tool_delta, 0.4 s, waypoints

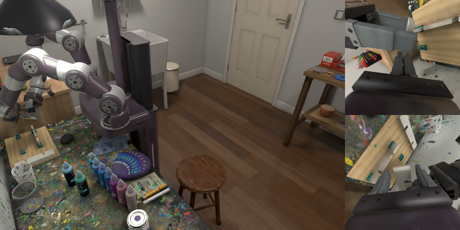R -739 688 1013, -6 69 -73, 12 -72 -69, 67. L -797 671 996, -37 66 66, -6 69 -72, 8. Base. Camera 829, 0 56 83, 100 0 0

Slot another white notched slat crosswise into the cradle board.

R501500483 L501500500500500501492
